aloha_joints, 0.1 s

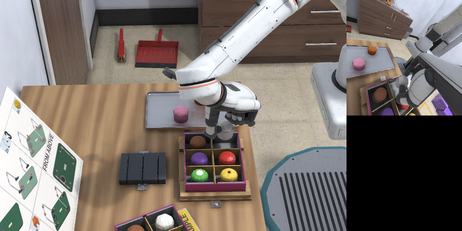R joints -36 38 77 -54 131 129, 491 255 89, 1 -8 -100, -75 -66 4, 20, tips 24 37 155, 24 94 157, 9 64 92, -14 60 82, -30 59 74. Torso joints 416. Camera 620 1340 1051, 1 -76 -64, -100 1 -2
[-0.633, 0.662, 1.347, -0.944, 2.287, 2.250, 0.15, 0.024, 0.037, 0.155, 0.024, 0.094, 0.157, 0.009, 0.064, 0.092, -0.014, 0.060, 0.082, -0.030, 0.059, 0.074, 0.416]

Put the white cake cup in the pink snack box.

[-0.621, 0.682, 1.331, -0.896, 2.279, 2.300, 0.04, 0.025, 0.042, 0.153, 0.025, 0.089, 0.155, 0.009, 0.064, 0.092, -0.014, 0.060, 0.081, -0.030, 0.058, 0.075, 0.416]
